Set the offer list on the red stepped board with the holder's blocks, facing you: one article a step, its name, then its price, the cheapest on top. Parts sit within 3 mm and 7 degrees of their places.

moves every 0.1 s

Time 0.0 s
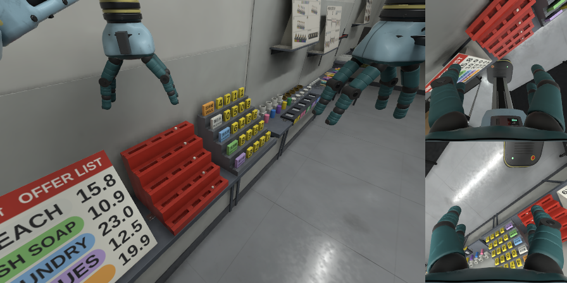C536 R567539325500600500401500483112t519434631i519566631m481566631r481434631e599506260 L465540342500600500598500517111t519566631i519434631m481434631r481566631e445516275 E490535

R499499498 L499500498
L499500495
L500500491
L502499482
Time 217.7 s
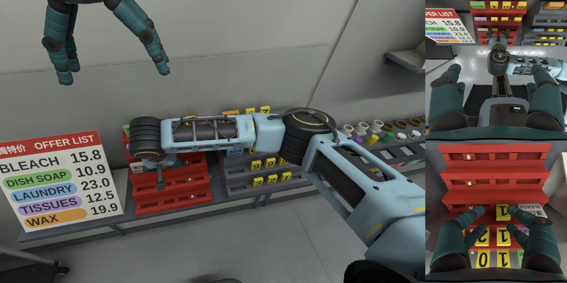C549 R468619330492592539402500479035t518474631i519526631m481527631r481473631e547569311 L467535315500600500598500521111t519566631i519434631m481434631r481566631e426495252 E489549

R565499502
R571504505
R573506506
R574507506
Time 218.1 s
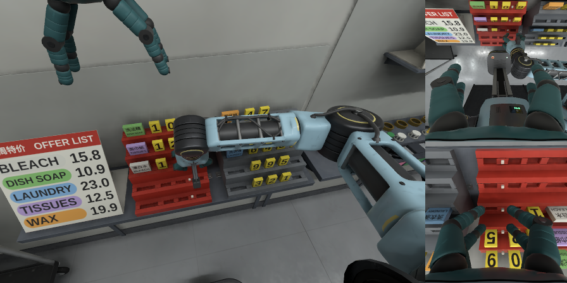C549 R489620332491592539402499479035t518474631i519526631m481527631r481473631e568569312 L467535315500600500598500521111t519566631i519434631m481434631r481566631e425495252 E489549

R574507506
R574507506
R574507506
R574507507
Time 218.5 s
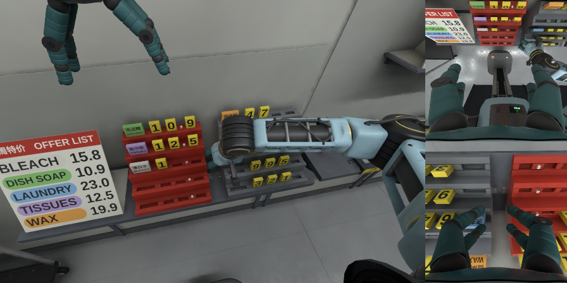C549 R513622335491592539402499479035t518474631i519526631m481527631r481473631e590568305 L467535315500600500598500521111t519566631i519434631m481434631r481566631e425495252 E489549

R573507507e560487460
R573507506
R572507506
R572507506
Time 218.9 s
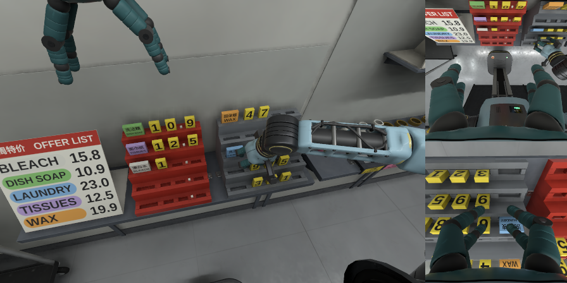C549 R536624337491592538402499479035t518474631i519526631m481527631r481473631e609564291 L467534315500600500598500521111t519566631i519434631m481434631r481566631e425495252 E489549

R572507506
R570506506
R565506506
R557508507
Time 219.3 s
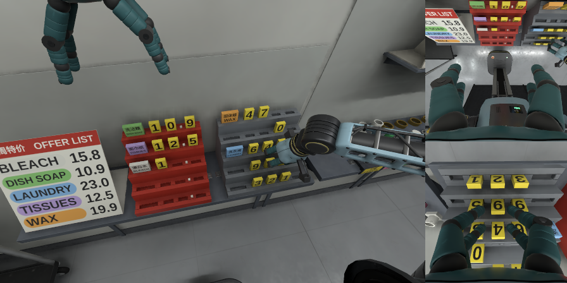C549 R558627340491592538402499479035t518474631i519526631m481527631r481473631e621559275 L467534315500600500598500521111t519566631i519434631m481434631r481566631e425495253 E489549

R543515509
R528521511
R515525509
R506524506
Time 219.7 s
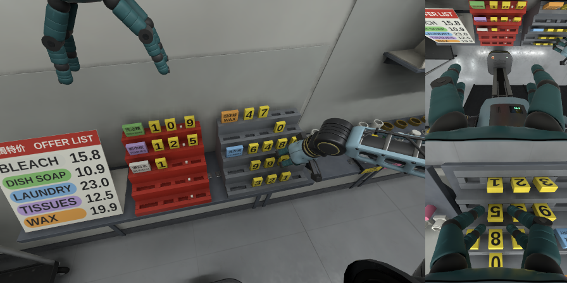C549 R567633343491592538402499479035t518474631i519526631m481527631r481473631e623558270 L467535316500600500598500521111t519566631i519434631m481434631r481566631e425495253 E489549

R502519502
R500512500
hold
hold
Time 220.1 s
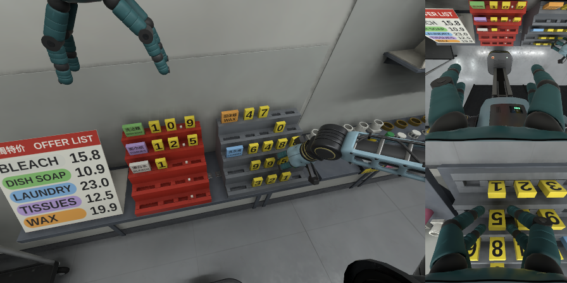C549 R568637344492592538402500480035t518474631i519526631m481527631r481473631e622560272 L467534315500600500598500521111t519566631i519434631m481434631r481566631e425495252 E489549

R499501499
hold
hold
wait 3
R499498498
